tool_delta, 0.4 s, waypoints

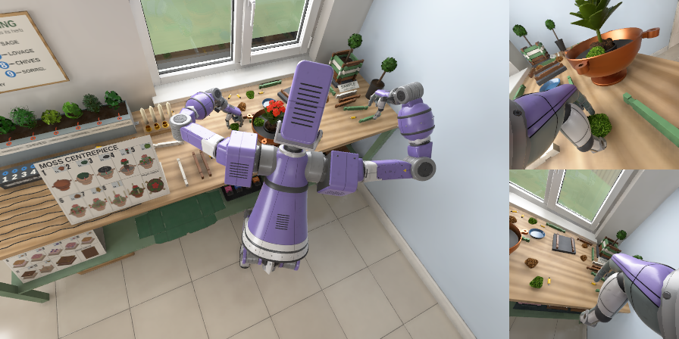R 614 815 866, 0 100 0, -5 0 100, 43, tips 15 7 125, 15 86 125, 7 43 75, -10 40 66. L -8 1122 993, 7 97 -23, -96 0 -28, 32, tips 15 -14 124, 15 -80 125, 6 -43 74, -10 -40 66. Base. Camera 1947, 8 84 53, 100 -9 0

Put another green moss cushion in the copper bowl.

R500500500500500500501t500500500i500501500r500500500 L500500500500500500490t500493500i500508500m500500500r500500500 B500500500
